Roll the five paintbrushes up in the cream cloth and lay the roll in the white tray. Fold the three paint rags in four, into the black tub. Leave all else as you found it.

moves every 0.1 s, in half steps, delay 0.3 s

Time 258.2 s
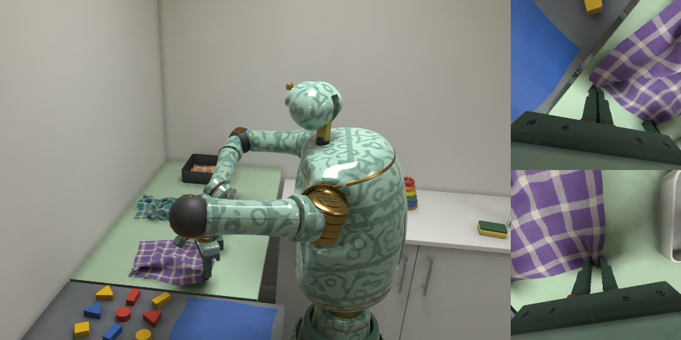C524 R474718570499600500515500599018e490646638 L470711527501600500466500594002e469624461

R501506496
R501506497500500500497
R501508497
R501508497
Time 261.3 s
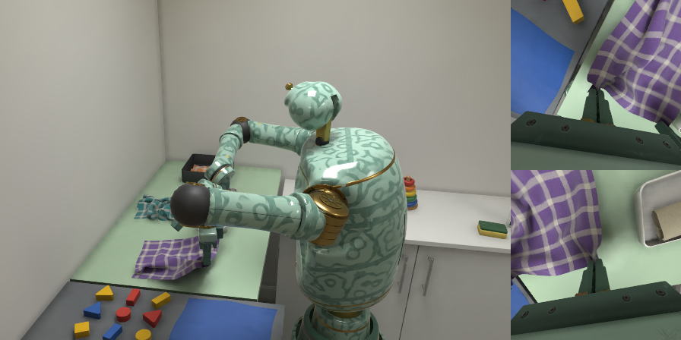C524 R475702572499600500515500599002e490637641 L470700529500600500486500599002e470617462

R518422509 L515424508497520499500
R519422509 L517422507498520501500
R519424509 L517422507500520500500e523454501
R521422506 L520422504500514500500
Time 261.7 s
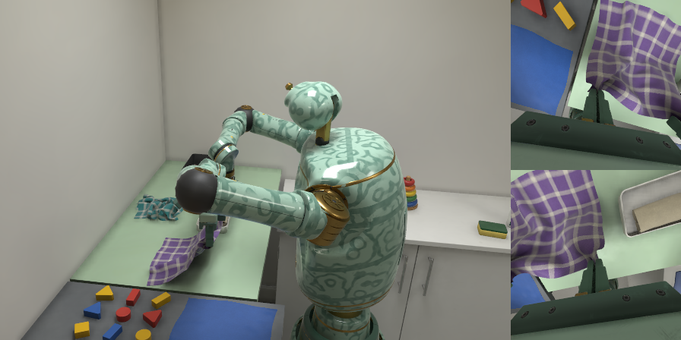C524 R479683575500600500515500599002e494625645 L472683531499600500504500600002e474606461

R521422502 L521424502500508500500
R525424499 L525424499
R526426496 L524424497
R524432497 L522432497
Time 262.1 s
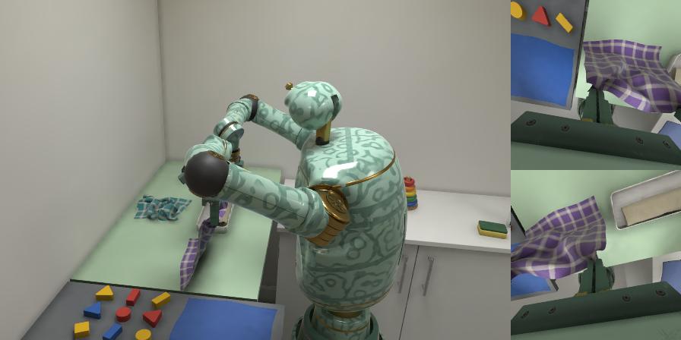C524 R483667576500600500515500599002e497615646 L476667532499600500515500599002e479597460

R520440496 L520440498499500498500
R516450497 L518450497
R514460498 L514460498
R512470498 L512470498
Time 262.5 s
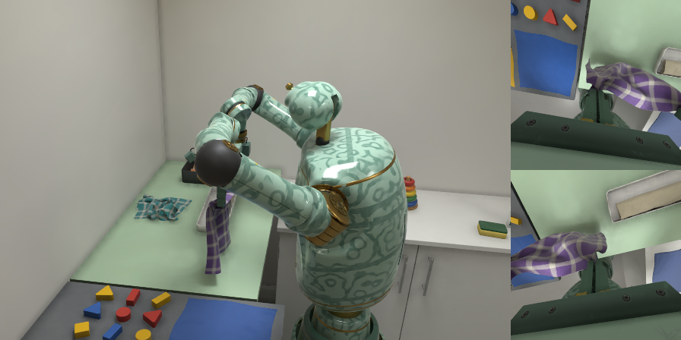C524 R487654575500600500515500599002e499609645 L480654532499600500515500599002e484592459

R508478500 L510478499
hold
R502496499
L500500500
